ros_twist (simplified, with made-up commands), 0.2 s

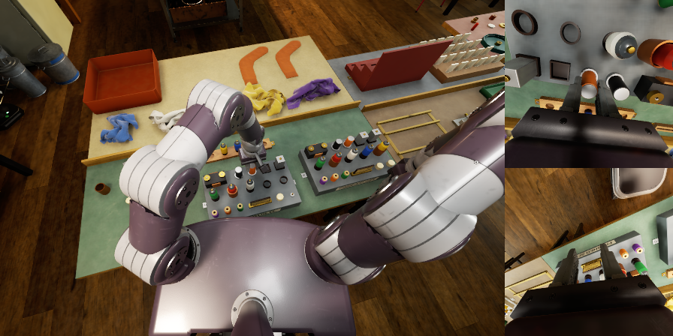R 269 -451 231, 1 -1 -100, -1 100 -1, 41. L 413 -1 109, 0 0 -100, -27 96 0, 28. Base. Head 0 62. Camera 7 -2 866, 47 0 -88, 0 -100 0

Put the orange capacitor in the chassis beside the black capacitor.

right_twist: {linear: {x: -0.002, y: 0.001, z: 0.001}, angular: {x: 0.00, y: 0.00, z: 0.00}}
right_gripper: {position: 0.041}
left_twist: {linear: {x: -0.001, y: 0.000, z: -0.042}, angular: {x: 0.00, y: 0.00, z: 0.00}}
left_gripper: {position: 0.000}
cmd_vel: {linear: {x: 0.000, y: 0.000}, angular: {z: 0.00}}
head: {pan: 0.00, tilt: 0.00}
